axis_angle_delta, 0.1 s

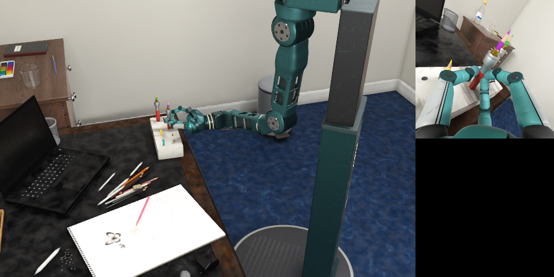R 554 -51 95, 99 -9 -11, -9 -100 0, 6, tips 0 -20 153, 6 4 147, -6 4 147. Base. Camera -240 1485 1145, 32 -77 -56, -93 -37 -1

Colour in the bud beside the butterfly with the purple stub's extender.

position: 0.0 0.0 0.8; rotation: -0.71 -0.11 0.69 0.1; gripper: 0.0; thumb: 0.0 2.6 -1.4; index: -1.6 -0.9 -1.1; middle: 1.6 -0.9 -1.1
base: 0.0 0.0 0.0
